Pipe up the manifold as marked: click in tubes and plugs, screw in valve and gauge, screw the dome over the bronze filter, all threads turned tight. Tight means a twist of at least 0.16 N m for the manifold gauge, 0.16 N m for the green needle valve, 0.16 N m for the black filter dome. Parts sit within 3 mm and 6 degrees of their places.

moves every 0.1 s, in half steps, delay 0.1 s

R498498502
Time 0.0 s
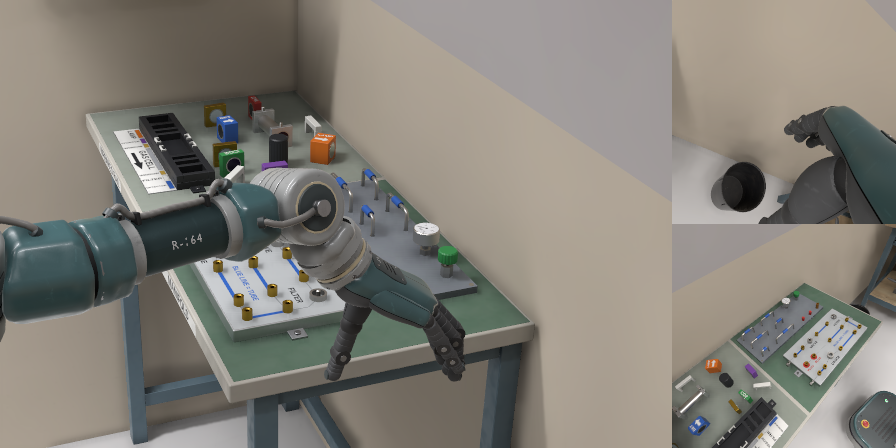C527 R518661490500600500598500521096t515488623i521606624m504606625r487607622l472604602e427608436

B500503501
B500512504
B499525509
B498539514
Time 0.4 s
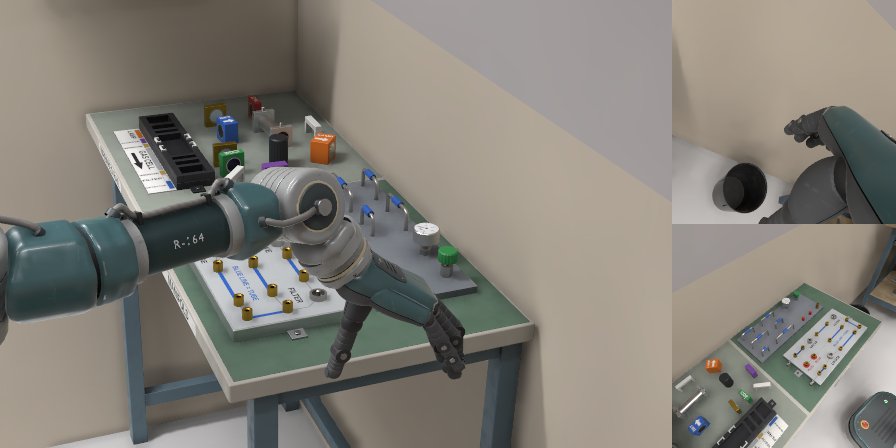C527 R518661493500600501598500522096t515488623i521606624m504606625r487607622l472604602e427608438

B497550518
B497558520
B497563522
B497566524
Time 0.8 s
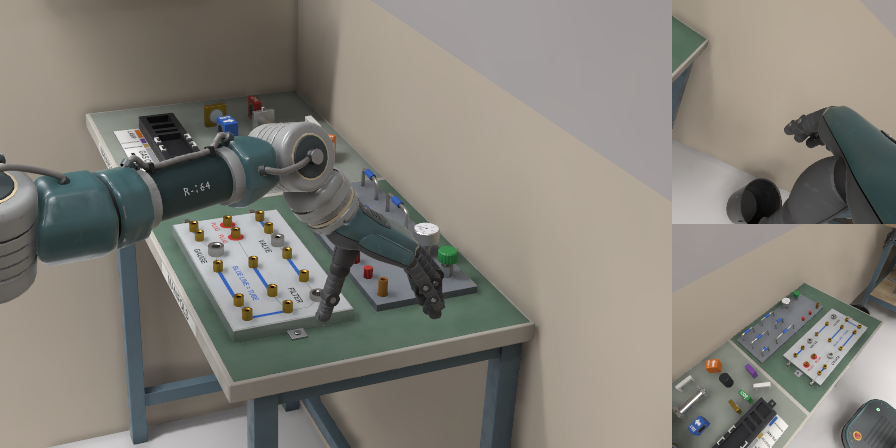C527 R515661523500600500596500527096t515488623i521606624m504606625r487607622l472604602e428608460

B496566524
B496564523
B497560521
B497553519
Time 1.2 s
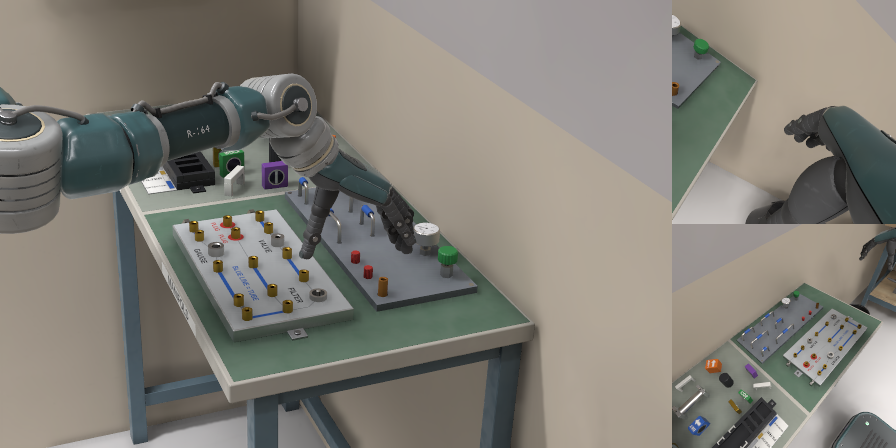C527 R509661560500600500594500534096t515488623i521606624m504606625r487607622l472604602e426608490

B498544516
B498533512
B499521507
hold
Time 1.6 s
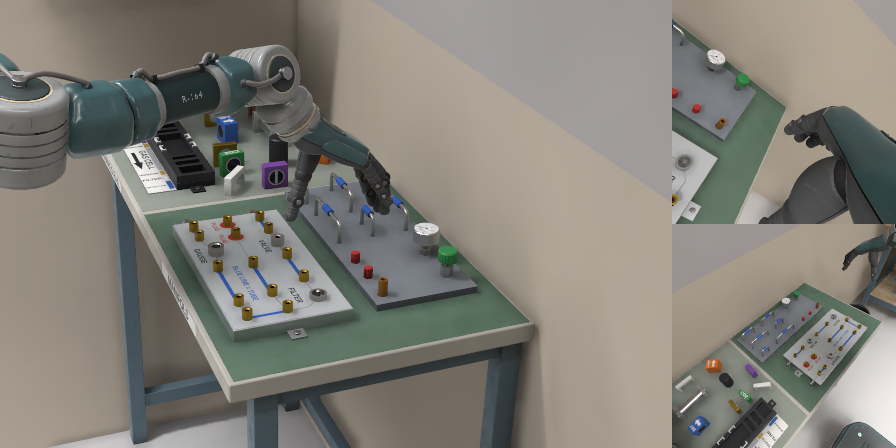C527 R504661582500600500593500538096t515488623i521606624m504606625r487607622l472604602e423608512

hold
hold
hold
hold
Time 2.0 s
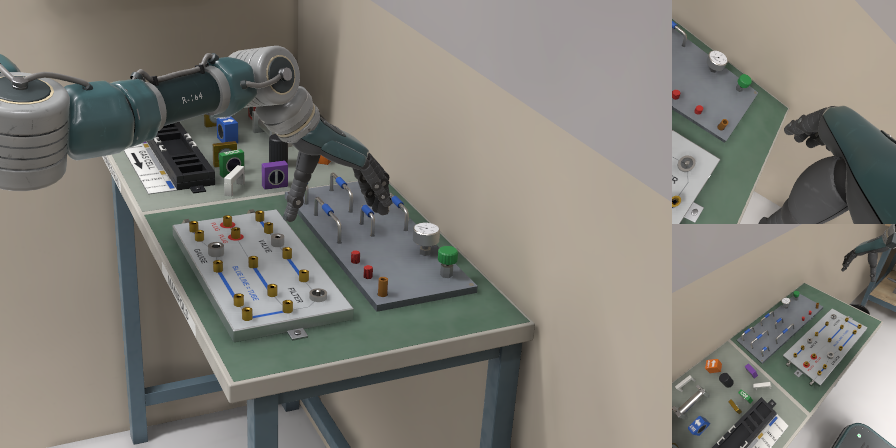C527 R504661582500600501593500537096t515488623i521606624m504606625r487607622l472604602e423608514

hold
hold
hold
hold
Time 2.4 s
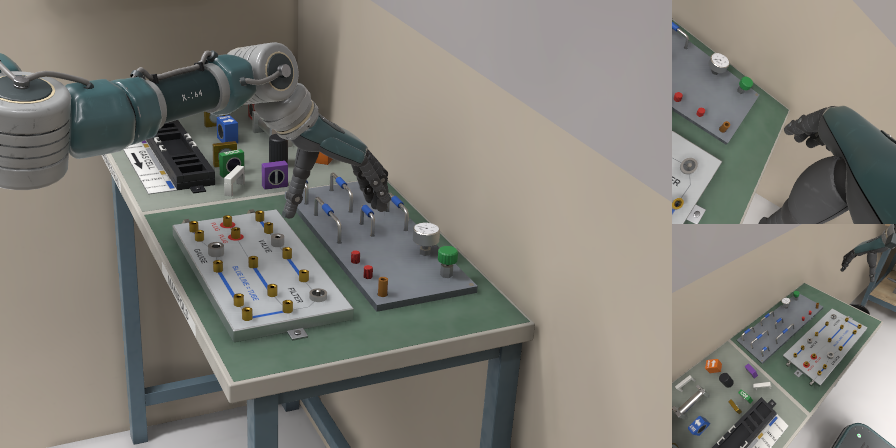C527 R504661583500600500593500538096t515488623i521606624m504606625r487607622l472604602e423608514

hold
hold
R498502502
R498514502e500514500
R496530501e500530500
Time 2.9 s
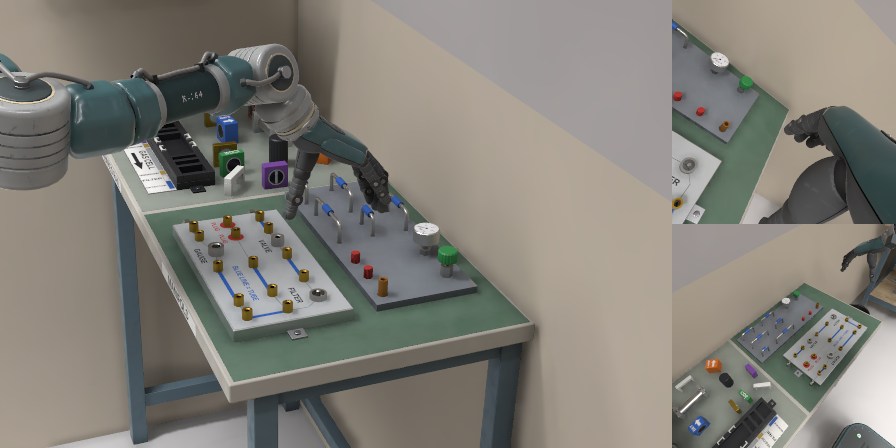C527 R504661583500600500593500538096t515488623i521606624m504606625r487607622l472604602e423608514

R496544501e498544500
R498546502e500542500
R498546502e500542500
R498544502e500544500
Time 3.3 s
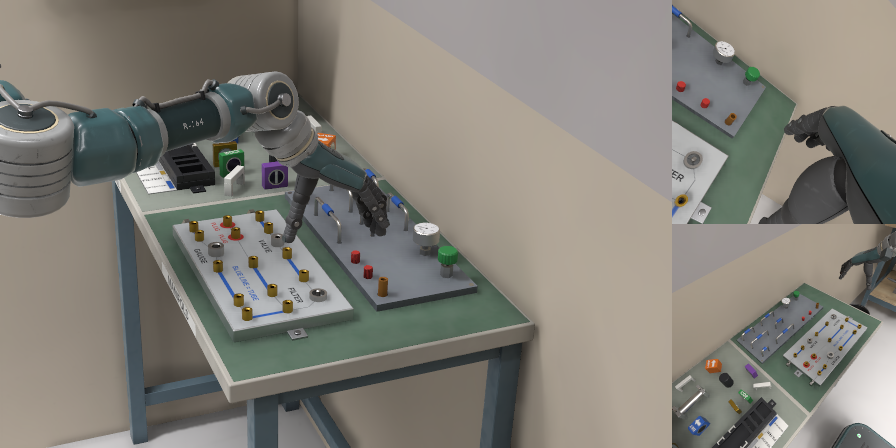C527 R504671583500600500593500538096t515488623i521606624m504606625r487607622l472604602e423616514

R496540501e500542500
R498540502e500542500
R498538502e500542500
R498540502e500542500
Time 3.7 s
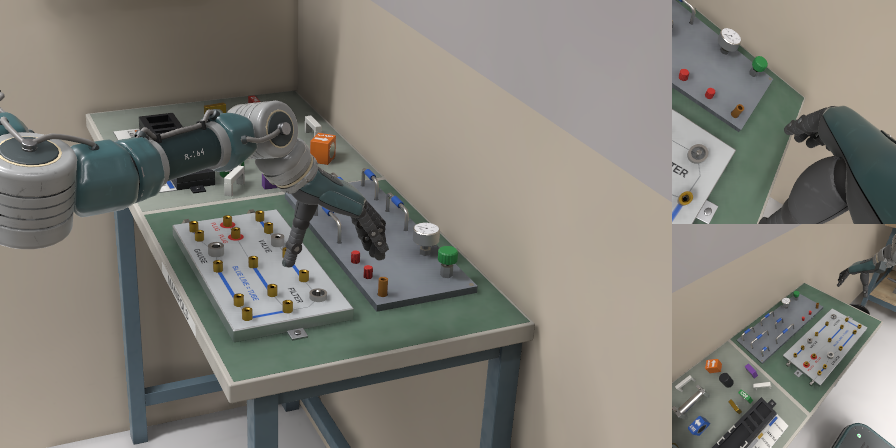C527 R504680583500600500593500538096t515488623i521606624m504606625r487607622l472604602e423625514

R498532502e498540498
R496520500e498530498
hold
R498498502
